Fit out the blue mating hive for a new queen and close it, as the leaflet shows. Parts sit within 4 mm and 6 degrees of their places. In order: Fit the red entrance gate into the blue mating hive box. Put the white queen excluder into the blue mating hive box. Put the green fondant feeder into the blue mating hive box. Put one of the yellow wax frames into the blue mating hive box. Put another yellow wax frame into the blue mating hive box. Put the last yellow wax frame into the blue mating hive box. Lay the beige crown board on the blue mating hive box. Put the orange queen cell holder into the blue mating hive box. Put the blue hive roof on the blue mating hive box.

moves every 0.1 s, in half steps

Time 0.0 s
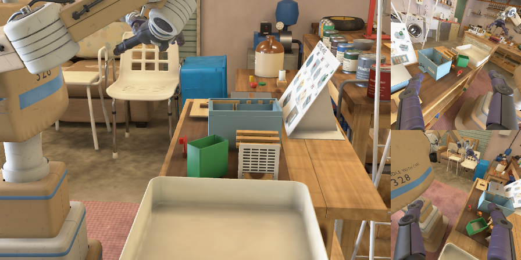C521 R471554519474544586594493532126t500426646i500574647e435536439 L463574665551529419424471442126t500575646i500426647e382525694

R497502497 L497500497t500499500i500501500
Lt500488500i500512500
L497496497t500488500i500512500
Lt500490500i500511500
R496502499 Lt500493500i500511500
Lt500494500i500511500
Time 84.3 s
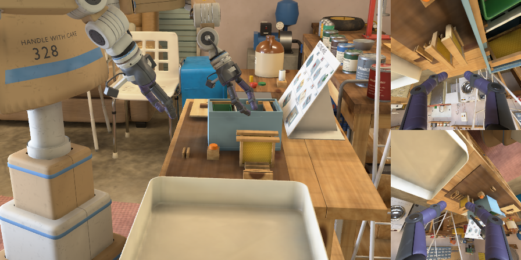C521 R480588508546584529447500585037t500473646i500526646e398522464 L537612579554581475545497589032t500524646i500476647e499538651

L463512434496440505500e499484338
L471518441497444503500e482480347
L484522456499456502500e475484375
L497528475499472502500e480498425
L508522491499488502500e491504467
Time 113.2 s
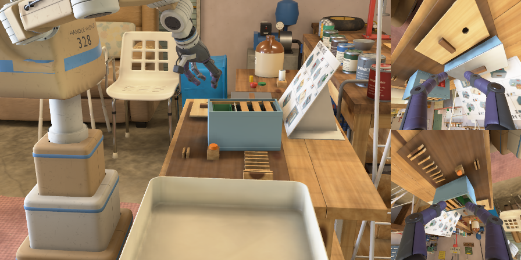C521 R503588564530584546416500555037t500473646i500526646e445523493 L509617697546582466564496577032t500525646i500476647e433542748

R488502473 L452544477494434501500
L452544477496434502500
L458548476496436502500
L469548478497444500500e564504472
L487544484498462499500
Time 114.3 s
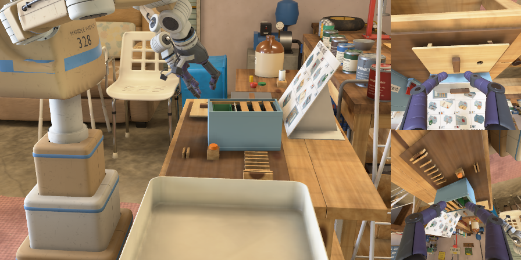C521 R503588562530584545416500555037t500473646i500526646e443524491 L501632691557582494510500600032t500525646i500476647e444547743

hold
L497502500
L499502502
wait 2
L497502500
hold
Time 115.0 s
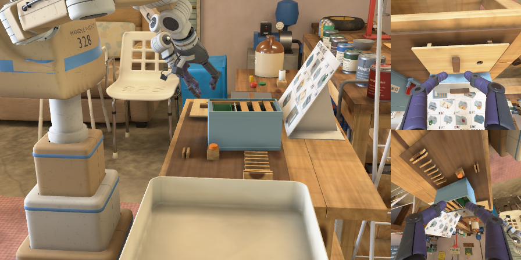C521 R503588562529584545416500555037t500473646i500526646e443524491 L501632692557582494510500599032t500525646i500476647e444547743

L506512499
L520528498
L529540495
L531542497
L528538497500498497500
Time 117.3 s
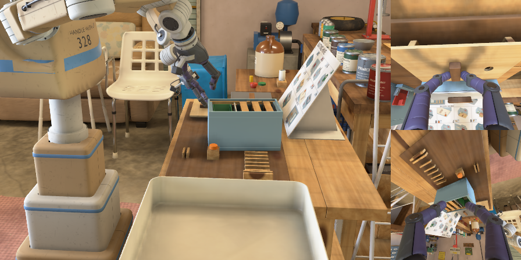C521 R503588562529584545416500555037t500473646i500526646e443524491 L510643691558581495509500600015t500516646i500484646e451552738

L496494499t500479490i500532483
L494472501t500479490i500532483
L499444492500508500500t500482492i500528486e495464506
L503426480500518500500t500484493i500524489
L510416462500532500500t500482492i500527487
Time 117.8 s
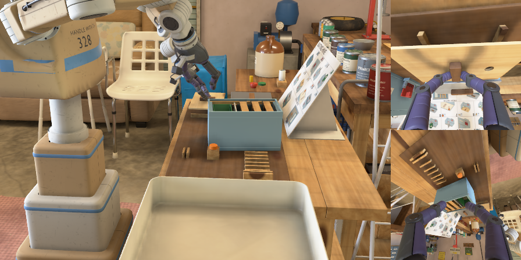C521 R503588562529584545416500555037t500473646i500526646e443524491 L510633689557581491515500599014t500516645i500485646e449547739

L517408447500544500500t500480490i500530484
L521406432502554501500t500479490i500531483
L524412422502560501500
L528426414500560500500e539458464
L532442403500560500500e551458449
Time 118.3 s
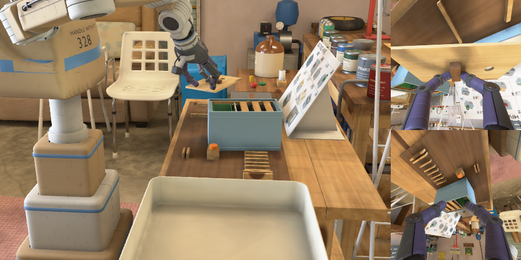C521 R503588562529584545416500555037t500473646i500526646e443524491 L516612671547582467557500582013t500515645i500485646e452537737

Re500494503 L533460391500560500500
L536478385500556500500
L535490382498552499500
L534500384500548497500
L536500385500550497500
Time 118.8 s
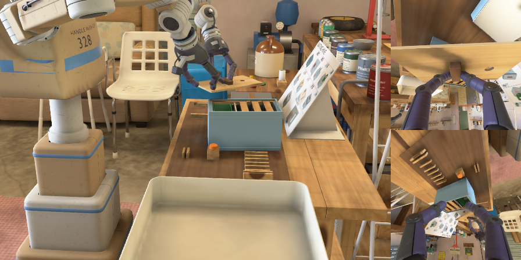C521 R503588562529584545416500555037t500473646i500526646e443523491 L525606643526582449589500546013t500515645i500485646e469533716

L536500385500554500500
L533502395500554500500
L530504401501550498500
L524506422500538497500
L514510450500524497500
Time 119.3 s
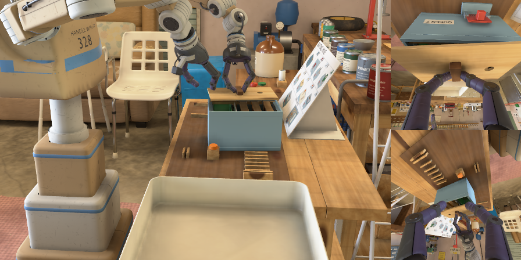C521 R503588561529584545416500555037t500473646i500526646e443523491 L533607616501582443600501503013t500515645i500485646e479536680

L506512479500512497500
L501508496
L497502503498500499500
hold
hold
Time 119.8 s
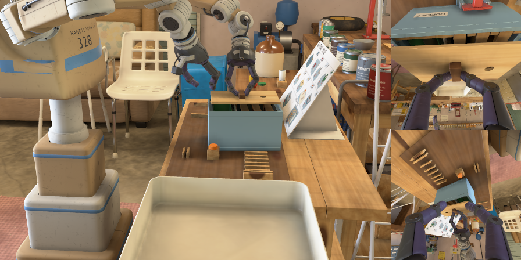C521 R503588562530584545416500555037t500473646i500526646e443523491 L534608613498582443600500497013t500515645i500485646e479538673

hold
hold
L495502506
L494500508
hold
L495500503
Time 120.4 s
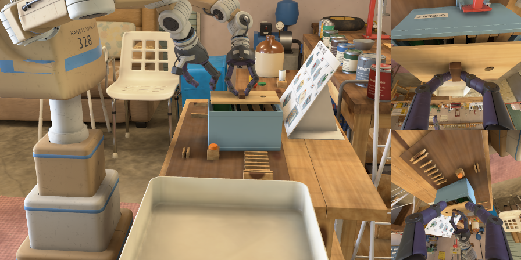C521 R503588562529584545416500555037t500473646i500526646e443523491 L534608614499582443600500497013t500515645i500485646e479538675

hold
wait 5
L494502501
L493514499498498499500
L493526497498496499500
L494528498
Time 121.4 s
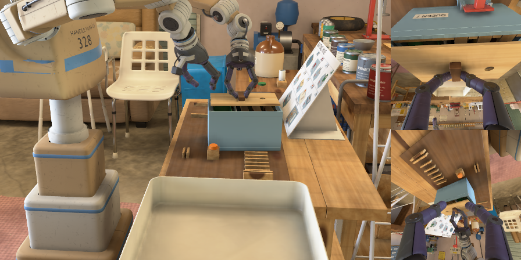C521 R503588561529584545416500555037t500473646i500526646e443523491 L534610613499582442600499498013t500515645i500485646e479540675

L496522499
L496516502498500499500
L495516503
L495510503
hold
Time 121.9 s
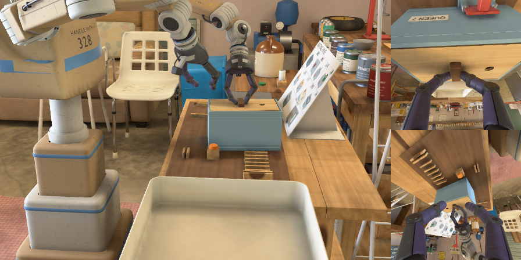C521 R503588562529584545416500555037t500473646i500526646e443523491 L534615613500581442600499499013t500516645i500485646e479543675

hold
Lt500484493i500524489
Lt500494498i500509497
L496500502t500501500i500499500
Lt500503500i500497500
Lt500505500i500495500
Lt500512500i500488500
Lt500510500
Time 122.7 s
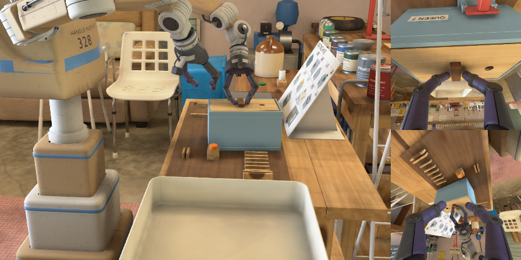C521 R503588562529584545416500555037t500473646i500526646e443523491 L534615613500581442600499499027t500523646i500479646e479543675

Lt500506500i500493500
Lt500501500i500496500
hold
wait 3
L496498502
L496492502
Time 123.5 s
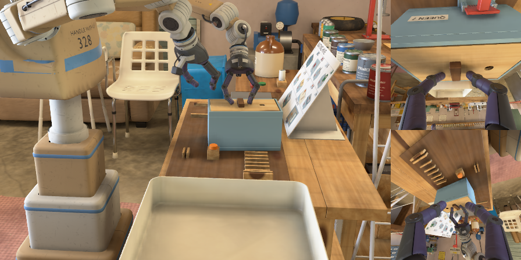C521 R503588562529584545416500555037t500473646i500526646e443523491 L534615613500581442600499499041t500529646i500471646e479543675

L495472503i500500501
L495454503i500501500
L495450503
L496456502
L496474502
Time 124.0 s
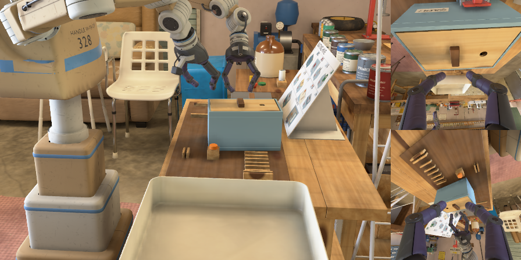C521 R503588562529584545416500555037t500473646i500526646e443523491 L534605613501581442600499499040t500529646i500472646e479536677

hold
hold
hold
B502504500
B508515500
B516527499
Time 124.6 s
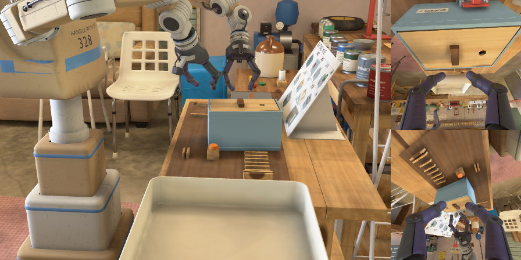C521 R504588563530584546416500555037t500473646i500526646e445523493 L535603614500582442600499499040t500529646i500472646e480535679

B520534499
B519533499
B513522500
hold
hold
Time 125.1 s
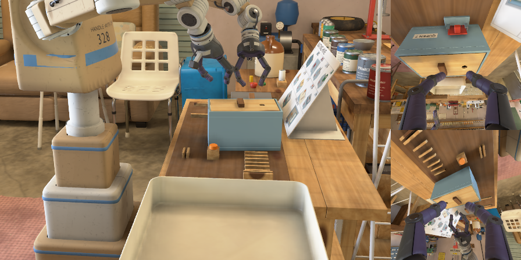C521 R513588576529584545416500555037t500473646i500526646e452523504 L544604627500581441600499499040t500529646i500472646e489535691

R495502493501500498500
R500502503 L497502503
hold
hold
hold
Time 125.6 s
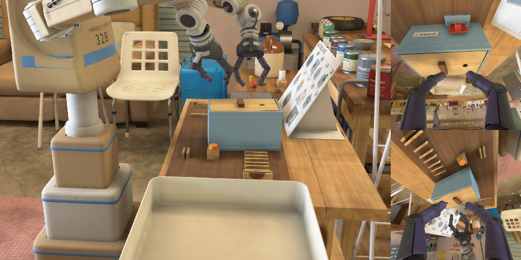C521 R513588575530584546416500555037t500473646i500526646e453523504 L544604626500581442600499499040t500529646i500472646e489535690

hold
R490522502500510500500 L488496518500498500500t500512500i500488500
R482548506500520500500 L480488541500496500500t500524500i500476500
R473578509501532498500 L472478567502492501500t500528500i500471500
R466596511501540498500 L464474584502490501500
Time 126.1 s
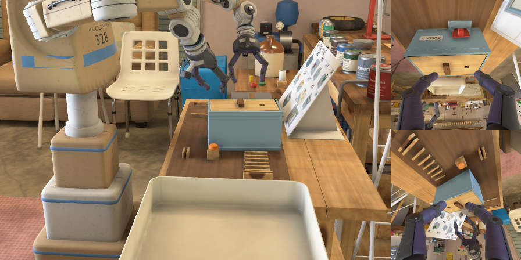C521 R510596576535584542424500565037t500473646i500526646e453528503 L541601633502582442600499502082t500551646i500451647e488532701

R460608512501546498500 L458470594502490501500t500510500
R460612512500548497500e539552528 L457468601503488503500t500503500
R467610512500548497500e543558542 L457468604503488503500
R479596514501540498500e542558544 L458470600503488503500
R492576509501524498500e525550533 L459474593503490503500
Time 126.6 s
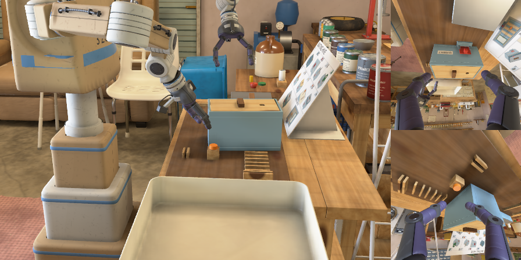C521 R502623578550583525455500589037t500473646i500526646e461543510 L531593658508583444599499513102t500560646i500441647e478525728

R504550508e515528517 L465474579503492503500
R505526504e505512509 L474482558503494503500
Re502500504 L482488539503496503500
L489494520
L493498505
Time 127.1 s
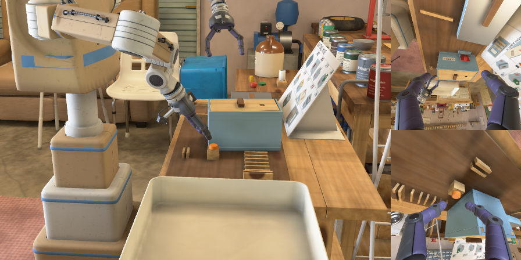C521 R503630579551583523459500591037t500473646i500526646e463547513 L525588671511584446598499518102t500560646i500441647e470523739

hold
R498502499
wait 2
L498502499
R499502502 L498502496
L498500496
hold
